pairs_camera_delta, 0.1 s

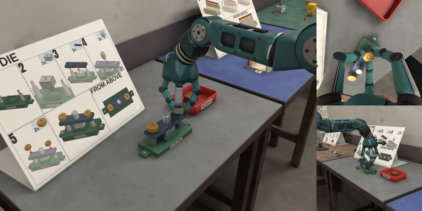R 57 8 902, 0 86 51, 80 31 -52, 23, tips 0 -20 150, 16 9 151, -18 10 151. Base. Camera 549, 0 -86 -52

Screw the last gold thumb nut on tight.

position x=+0 y=-1 z=-2 rotation rx=+0.0 ry=+0.6 rz=+0.4 grip=+1 thumb thumb_x=+0 thumb_y=-1 thumb_z=+0 index index_x=+1 index_y=+0 index_z=+0 middle middle_x=-1 middle_y=+1 middle_z=+0 | base forward=+0 left=+0 turn_left=+0.0
